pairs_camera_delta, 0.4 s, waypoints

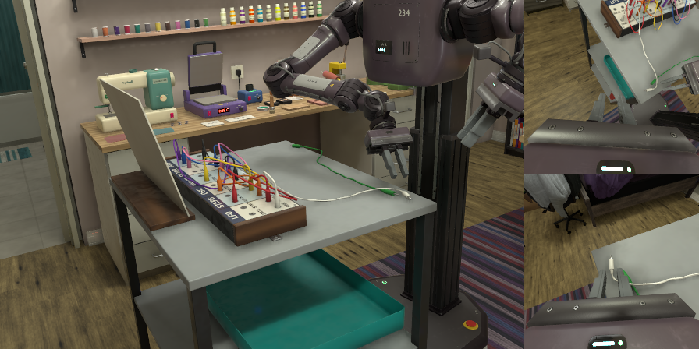R 344 -5 1264, 17 87 -47, -98 11 -15, 19. L 397 -72 975, -48 76 44, 11 -45 89, 22. Base. Camera 491, -6 -94 -33

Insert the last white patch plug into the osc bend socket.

R: position x=+9 y=+44 z=-20 rotation rx=+0.5 ry=-0.3 rz=-0.5 | L: position x=+0 y=+0 z=+0 | base forward=+0 left=+0 turn_left=+0.0
